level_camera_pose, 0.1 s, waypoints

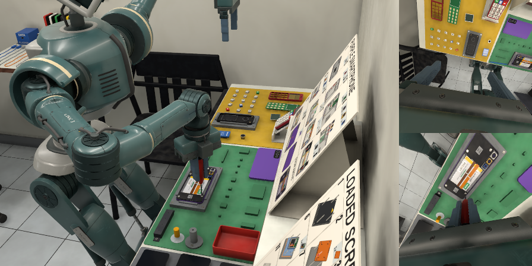R -42 666 906, 0 100 0, 84 0 54, 14. L 70 439 1369, 0 100 0, -29 0 -96, 110. Base. Camera 759, -3 51 86, 100 7 0
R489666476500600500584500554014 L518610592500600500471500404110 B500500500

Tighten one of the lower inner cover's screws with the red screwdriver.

R490667476500600501584500554000
